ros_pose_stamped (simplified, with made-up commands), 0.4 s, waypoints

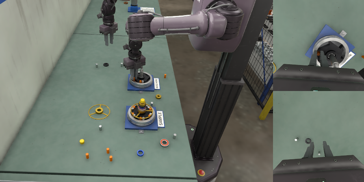R 567 -263 122, 0 0 -100, -62 -79 0, 29. L 397 -6 55, -1 1 -100, -85 -52 0, 10. Base. Camera 377 1003 762, 0 -78 -62, -100 -4 5
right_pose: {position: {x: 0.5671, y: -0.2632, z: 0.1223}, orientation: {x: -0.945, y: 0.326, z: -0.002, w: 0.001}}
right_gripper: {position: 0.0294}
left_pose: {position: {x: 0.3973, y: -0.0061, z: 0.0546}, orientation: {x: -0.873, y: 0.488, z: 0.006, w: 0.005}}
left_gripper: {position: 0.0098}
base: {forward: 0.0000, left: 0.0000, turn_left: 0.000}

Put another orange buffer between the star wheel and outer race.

right_pose: {position: {x: 0.5670, y: -0.2631, z: 0.1224}, orientation: {x: -0.945, y: 0.326, z: -0.002, w: 0.000}}
left_pose: {position: {x: 0.3972, y: -0.0061, z: 0.0535}, orientation: {x: -0.873, y: 0.488, z: 0.005, w: 0.005}}
left_gripper: {position: 0.0248}
base: {forward: 0.0001, left: 0.0001, turn_left: 0.000}
